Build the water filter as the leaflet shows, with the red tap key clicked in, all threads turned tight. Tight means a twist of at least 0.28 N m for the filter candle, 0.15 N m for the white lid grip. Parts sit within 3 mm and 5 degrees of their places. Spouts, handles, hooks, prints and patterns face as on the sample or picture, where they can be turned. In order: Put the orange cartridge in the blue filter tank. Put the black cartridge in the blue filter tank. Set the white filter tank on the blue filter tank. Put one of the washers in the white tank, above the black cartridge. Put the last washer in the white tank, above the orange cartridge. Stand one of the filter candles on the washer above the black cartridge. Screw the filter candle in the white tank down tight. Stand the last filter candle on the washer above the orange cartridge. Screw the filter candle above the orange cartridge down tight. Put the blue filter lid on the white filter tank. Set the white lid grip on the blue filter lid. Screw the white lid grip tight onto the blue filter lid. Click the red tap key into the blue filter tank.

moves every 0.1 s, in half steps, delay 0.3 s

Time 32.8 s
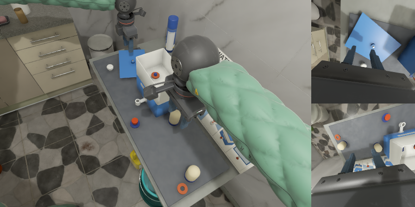C555 R525616311500600501451500587049e573556197 L479648425500600500548500412042e354580406

R521552410e506540414
R519562421e504544428
R514572441e505546446
R510578456e505546466
R506580471e505540484
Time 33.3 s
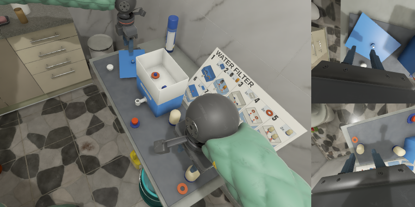C555 R531627286500600500451500587049e576564170 L479648425500600500548500412042e354580406

R504576482
R502564489
R499546496
R499528498
R499510498
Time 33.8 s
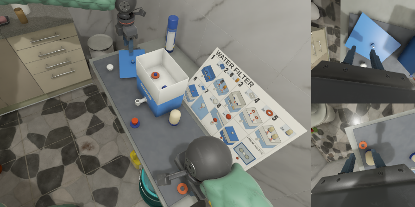C555 R533647277500600500451500587049e576575159 L479648425500600500548500412042e354580406

R499502498
hold
hold
hold
hold
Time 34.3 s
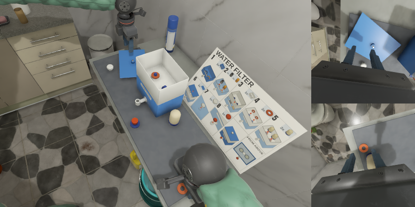C555 R533653276500600500451500587049e577579159 L479648425500600500548500412042e354580406

hold
R498496501
hold
R497498500
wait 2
R499506498
R499516498
R499530498
